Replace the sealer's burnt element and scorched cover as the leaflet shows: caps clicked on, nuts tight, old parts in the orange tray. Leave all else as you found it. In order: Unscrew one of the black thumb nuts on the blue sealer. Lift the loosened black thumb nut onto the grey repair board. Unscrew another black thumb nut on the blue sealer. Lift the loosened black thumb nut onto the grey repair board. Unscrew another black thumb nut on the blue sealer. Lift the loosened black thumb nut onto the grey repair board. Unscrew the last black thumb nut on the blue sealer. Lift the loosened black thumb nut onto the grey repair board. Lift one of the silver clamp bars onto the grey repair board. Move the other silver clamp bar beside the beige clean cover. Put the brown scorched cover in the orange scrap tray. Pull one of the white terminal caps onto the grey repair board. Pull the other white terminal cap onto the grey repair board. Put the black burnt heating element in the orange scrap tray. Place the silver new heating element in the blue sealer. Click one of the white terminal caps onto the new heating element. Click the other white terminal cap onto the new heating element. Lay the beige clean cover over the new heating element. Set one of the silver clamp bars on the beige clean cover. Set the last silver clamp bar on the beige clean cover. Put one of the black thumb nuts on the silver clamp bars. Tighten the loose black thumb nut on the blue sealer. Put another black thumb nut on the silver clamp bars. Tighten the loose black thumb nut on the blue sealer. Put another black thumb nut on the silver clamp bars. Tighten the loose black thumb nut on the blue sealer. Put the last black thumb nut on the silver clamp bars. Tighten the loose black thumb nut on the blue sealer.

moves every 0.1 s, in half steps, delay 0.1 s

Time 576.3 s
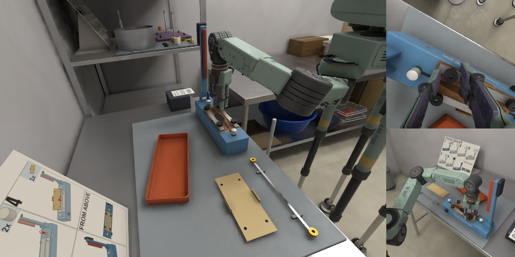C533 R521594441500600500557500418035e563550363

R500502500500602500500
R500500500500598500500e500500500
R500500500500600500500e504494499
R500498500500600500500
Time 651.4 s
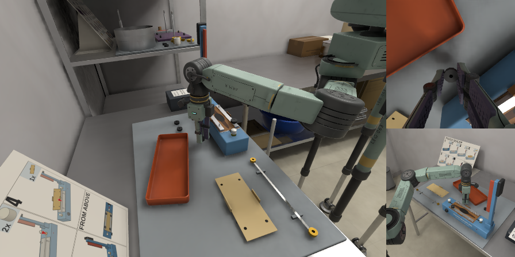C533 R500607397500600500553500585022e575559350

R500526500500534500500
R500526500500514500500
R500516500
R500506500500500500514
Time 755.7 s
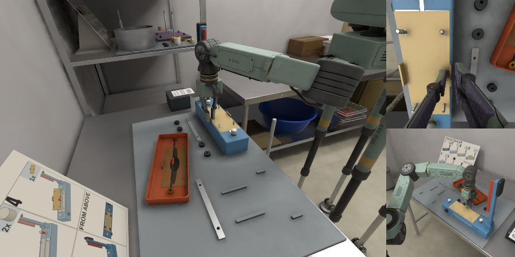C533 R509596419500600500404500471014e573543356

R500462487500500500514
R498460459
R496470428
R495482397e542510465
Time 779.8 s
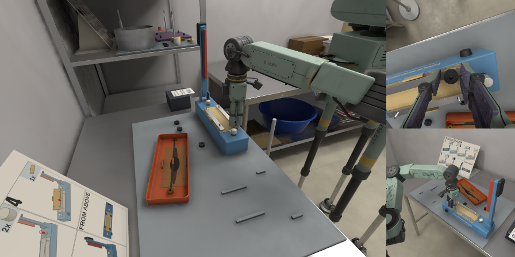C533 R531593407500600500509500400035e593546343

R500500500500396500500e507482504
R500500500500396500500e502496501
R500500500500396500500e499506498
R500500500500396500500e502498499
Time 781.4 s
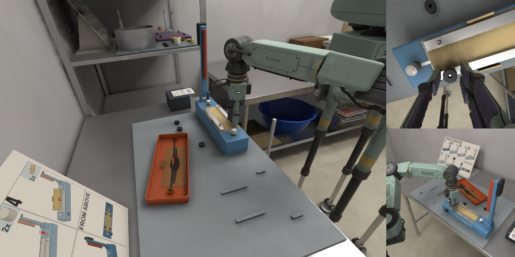C533 R531593407500600500494500600035e595542344

R500500500500396500500e501492504
R500500500500396500500e500500500
R500500500500392500500e500500500
R500500500500402500466e495510497
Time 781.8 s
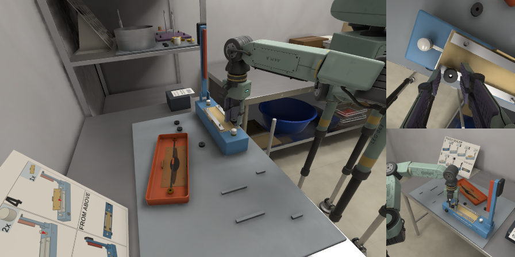C533 R531594407500600500426500567035e596541344

R500500500500436500500
R500500500500480500500
R500502500500536500500
R500500500500582500500e483542490
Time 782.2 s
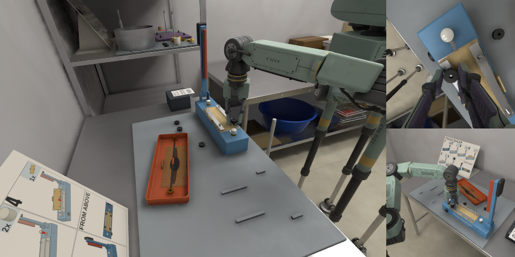C533 R531594407500600500404500526023e595542344

R500500500500602500500
R500500500500608500500
R500500500500606500500e494512500
R500500500500606500500e500500500
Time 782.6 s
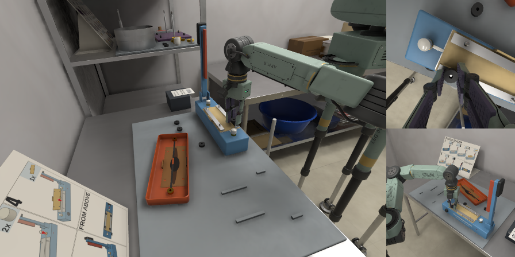C533 R531594407500600500441500580022e592550342

R501500502500604500500e502494501
R501500502500606500500e498502501
R501502502500608500500e501496502
R501502502500606500500e500498500
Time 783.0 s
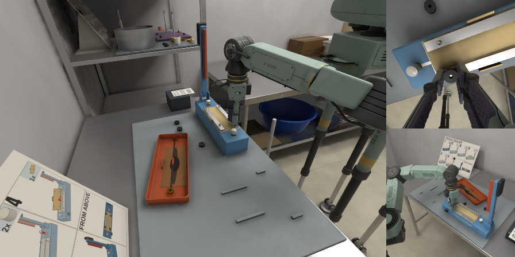C533 R531594407500600500515500599022e592550342

R501502502500606500500e501494502
R501502502500606500500
R501502504500606500500e498500501
R501502504500604500500e498502501
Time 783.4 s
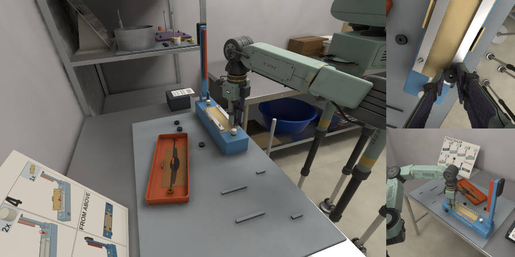C533 R531594407500600500580500560022e592551342

R503502503500604500500e502494501
R503502503500606500500e500502500
R503502503500606500500e502492501
R503502503500606500500e500500500
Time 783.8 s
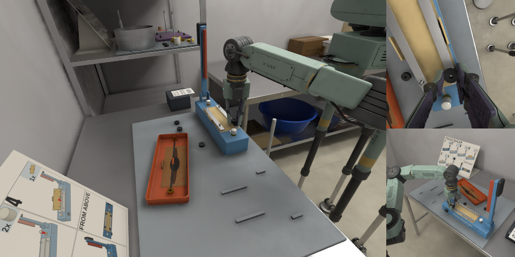C533 R531594407500600500599500486022e592550343

R503502503500604500500e504496499
R505502503500604500500e499506498
R505502503500606500500e501504498
R504502501500608500500e501506498
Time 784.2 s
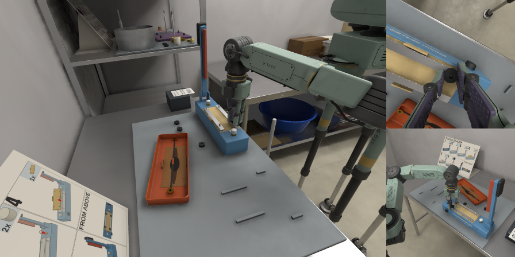C533 R531594407500600500562500421022e592550343

R504502501499604498500e502498499
R504502501499606498500e500500500
R504502501499606498500
R504502501499600498500
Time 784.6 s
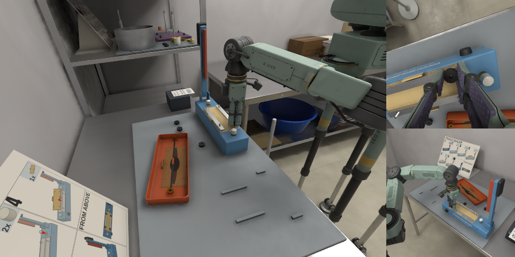C533 R531594407499600500489500401022e592550342

R504502499499564498500
hold
hold
hold
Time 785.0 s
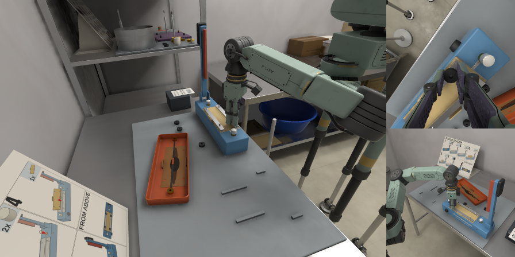C533 R531594407499600500444500417022e589556342

R504502499499456498512e511476501
R504502499499412498500
R504502499499396498500
R500500500500394500500
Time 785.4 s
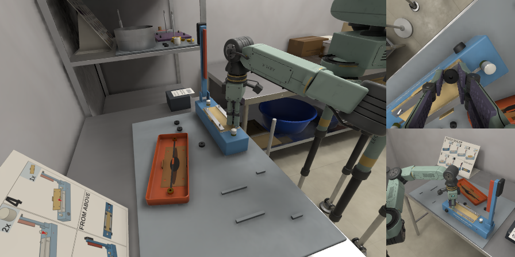C533 R531594407500600500471500404028e591552342

R500500500500392500500e522450510
R500500500500396500500
R500500500500394500500e508478506
R500500500500394500500e502498499
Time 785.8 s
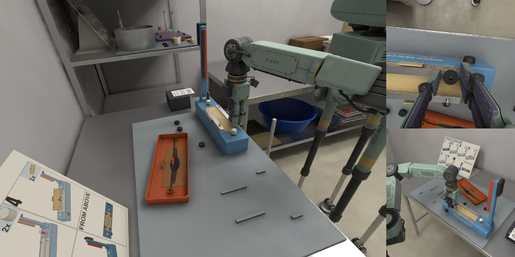C533 R531594407500600500547500412034e595542344

R500500500500394500500e499508496
R499498498500396500500e502500499
R498498501500394500500e501502498
R500500500500396500500e502494501
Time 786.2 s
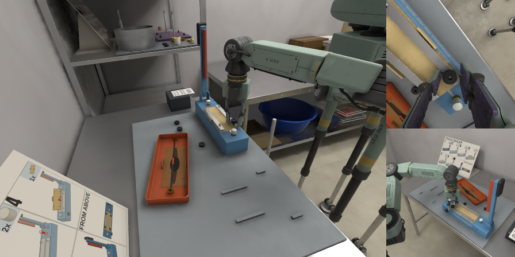C533 R531594407500600500595500470034e595542344

R500500500500394500500e503500497
R500500500500396500500e499508496
R500500500500394500500e499504498
R500500500500394500500e500500500
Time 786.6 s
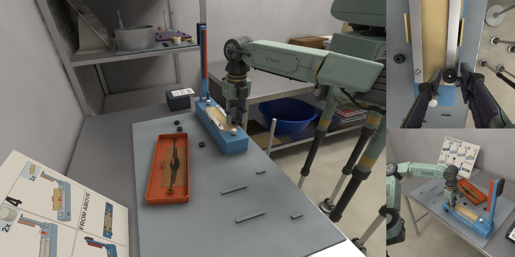C533 R531594407500600500589500545034e595542344

R500500500500394500500e502496501
R500500500500394500500e500500500
R500500500500394500500e500500500
R500500500500394500500e499508496
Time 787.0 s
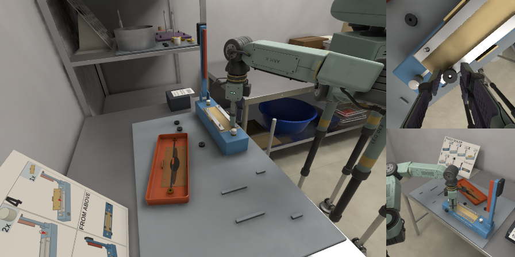C533 R531594407500600500523500597034e595542344

R500500500500394500500e501496502
R500500500500396500500e498500501
R500500500500394500500e504494501
R500500500500394500500e498502501
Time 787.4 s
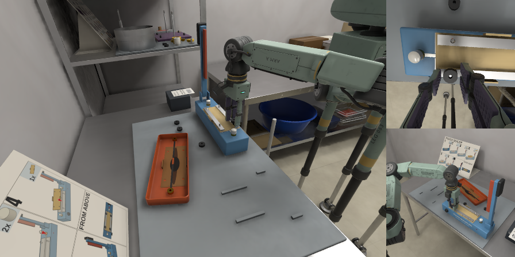C533 R531594407500600500457500590034e595542344

R500500500500396500500e498502501
R500500500500402500466e496508499
R502500499500434500500
R500498500500482500500
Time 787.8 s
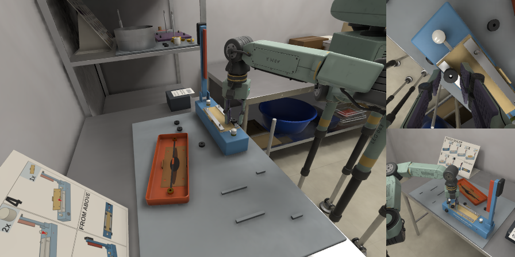C533 R531594407500600500404500529031e595542344

R500500500500538500500e488524495
R502500499499582498500
R502500499499604498500
R500500500500606500500e489524497
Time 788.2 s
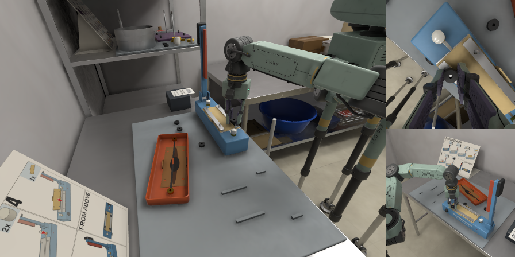C533 R531594407500600500415500552023e593546343

R500500500500606500500e496510499
R500498500500604500500e496510499
R500498500500604500500e498502501
R501498502500606500500e498500501
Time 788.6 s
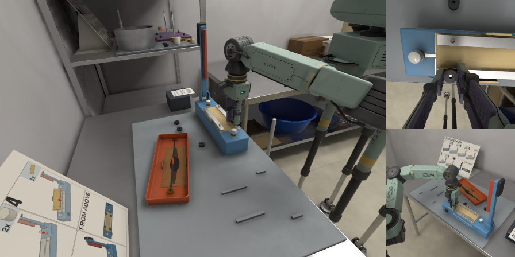C533 R531594407500600500476500597022e592551342

R501498502500608500500e501494502
R501498502500606500500e498500501
R501498502500606500500e501494502
R501498502500604500500e500498500
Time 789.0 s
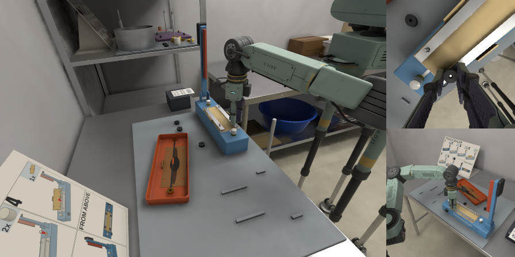C533 R531594407500600500551500586022e592550342

R501498502500606500500e501494502
R501498502500606500500e498500501
R501498502500606500500e501494502
R502498501500608500500
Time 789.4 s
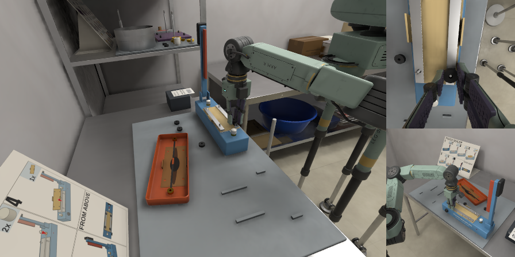C533 R531594407500600500597500526022e592550342

R503498503500606500500e498500501
R503496503500606500500e498500501
R503496503500604500500e502492501
R503496503500606500500e498502501
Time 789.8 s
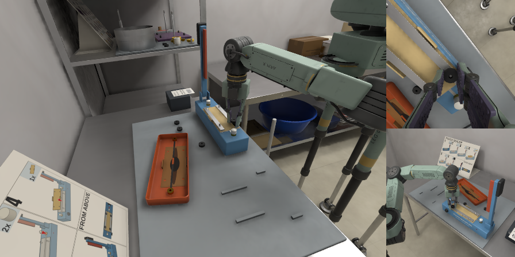C533 R531594407500600500587500451022e592551342

R503496503500606500500e502492501
R502496501500608500500e500500500
R502496501500604500500e502492501
R504496501500606500500e498502501
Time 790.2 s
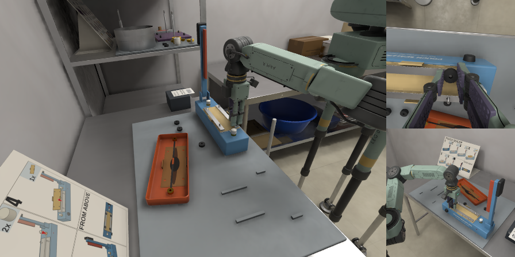C533 R531594407500600500526500404022e592550343

R504496501500606500500
R504496501500598500500
R504496501500564500500
R502496501500524500500
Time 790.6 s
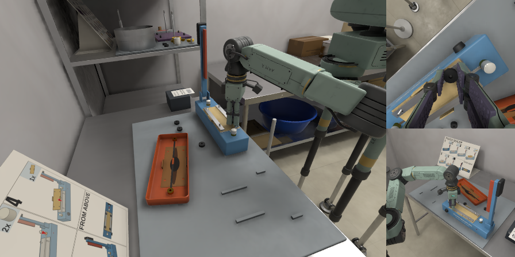C533 R531594407500600500453500412022e590555342

hold
hold
R504496501500456500512
R504496501500412500500e520458503
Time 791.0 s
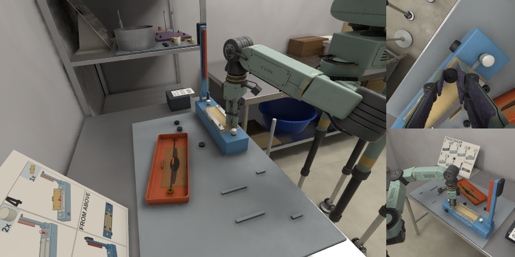C533 R531594407500600500444500417022e589556342

R504496501500392500500
R500498500500394500500
R498500499500392500500
R499498498500394500500
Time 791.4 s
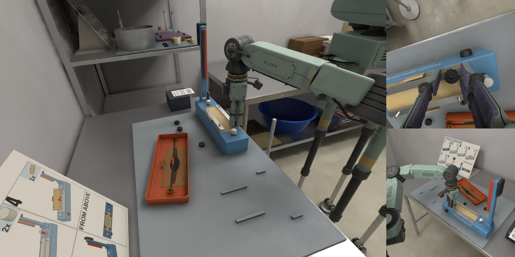C533 R531593408500600500509500400034e593547343

R502498499500394500500e512476505
R500500500500396500500e507484504
R498500501500396500500e502498499
R500498500500394500500e500500500
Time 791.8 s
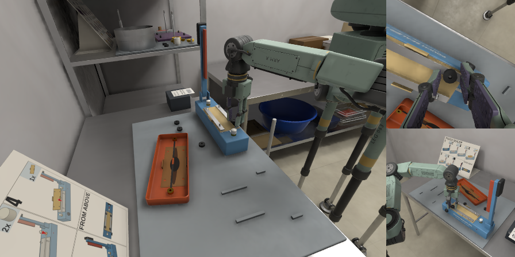C533 R531593407500600500577500436034e595541344

R500500500500394500500e499508496
R500500500500394500500e502500499
R500500500500396500500e500500500
R500500500500396500500e504494501
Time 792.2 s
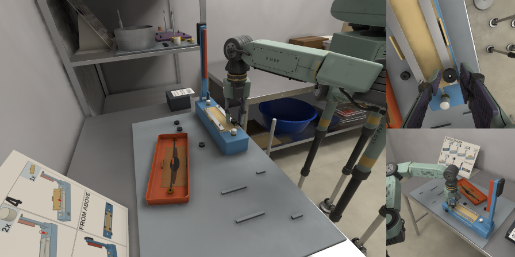C533 R531593407500600500600500508034e595541344

R500500500500394500500e502498499
R500500500500396500500e497508497
R500498500500394500500e499504498
R500500500500396500500e500500500
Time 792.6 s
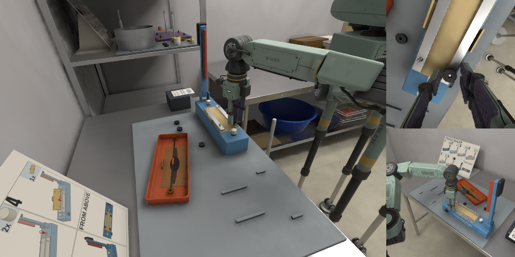C533 R531593407500600500558500582034e595542344

R500500500500394500500e502496501
R500500500500394500500e500500500
R500500500500396500500e502496501
R500500500500398500500e498506499
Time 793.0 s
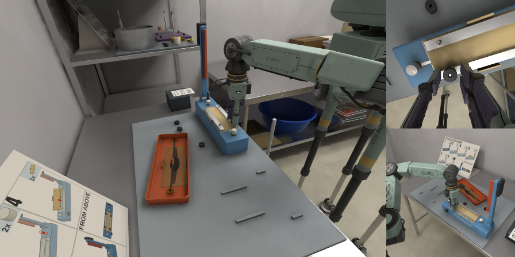C533 R531593407500600500493500600034e596541344

R502500499500394500500e501496502
R500500500500396500500e498502501
R500500500500394500500e498502501
R500500500500402500466e496508499
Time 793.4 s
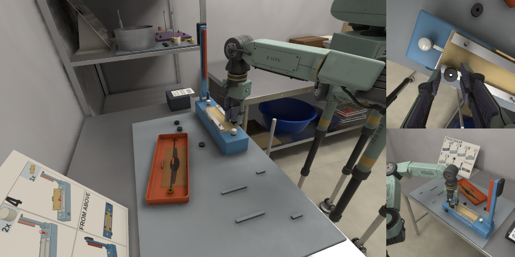C533 R531593407500600500426500567034e596541344

R500498500500438500500
R500500500500480500500
R500500500500536500500e490522495
R502500499499582498500
